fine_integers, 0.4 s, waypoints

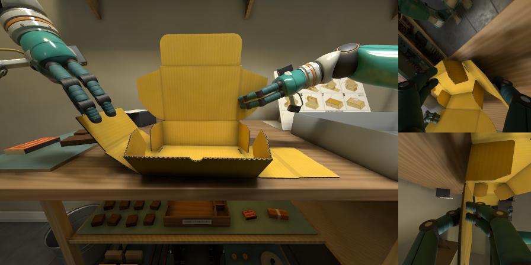R 594 -132 142, 21 89 -40, -98 19 -10, 0, tips 0 -7 143, 12 8 144, -12 7 144. L 448 195 119, -3 -46 -89, 68 64 -36, 104, tips 0 63 145, 12 -58 147, -12 -58 147. Base. Head 0 17. Camera 196 0 170, 96 0 -30, 0 -100 0
59357,-13209,14202,-13679,15580,7802,0,0,-685,14269,1152,759,14446,-1151,654,14377,44818,19450,11948,10671,27121,-6791,10359,0,6307,14521,1151,-5756,14710,-1152,-5768,14691,0,0,0,-16,3002

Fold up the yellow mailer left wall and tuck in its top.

59281,-13047,13453,-13736,15678,7815,0,0,1697,12766,1151,-1438,13247,-1152,-1019,13500,43860,16670,11585,14220,25015,-5833,11938,0,7281,14336,1152,-6504,14610,-1152,-6534,14590,7,0,0,-13,3002
